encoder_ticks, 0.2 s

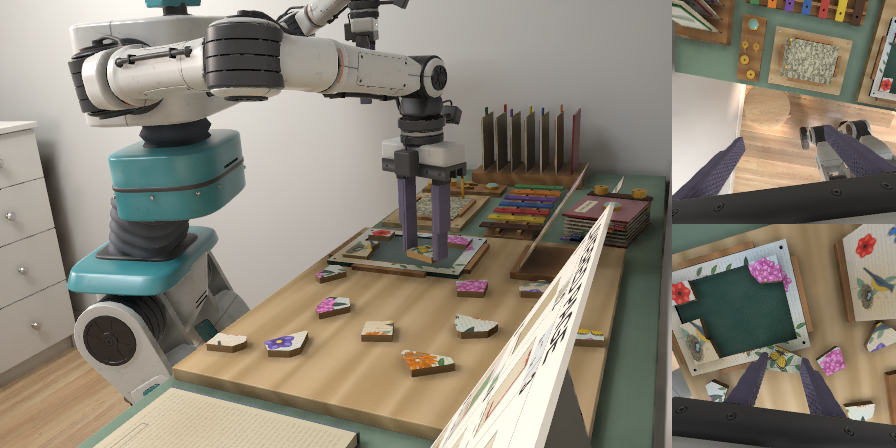R joints 96 37 -103 92 -85 80 6, 496 -183 869, 0 0 -100, 75 -66 0, 51. L joints 111 69 -84 114 -72 110 -132, 370 328 1054, 0 0 -100, 0 -100 0, 128. Torso joints 330. Base. Camera 518 -1116 1203, -16 94 -30, 99 15 -7
3141,2466,871,3096,1078,2963,2116,51,3310,2835,1096,3341,1229,3304,549,128,330,0,0,2048

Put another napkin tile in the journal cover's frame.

3129,2404,885,3045,1078,2969,1940,41,3310,2835,1097,3341,1230,3303,548,128,330,0,0,2048
